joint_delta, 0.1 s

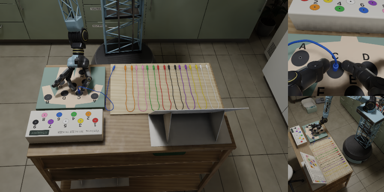R joints 49 71 20 102 -19 -32 68, 770 -364 859, 73 -12 -67, -15 -99 2, 21, tips 0 -23 176, 30 124 157, 0 21 178, -30 125 157. Torso joints 704. Base. Camera 1691 -246 1970, -58 16 -80, 19 98 6

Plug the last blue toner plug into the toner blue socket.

R501496500507501498499494t500503500i500500500m500496500r500500500 B500500500
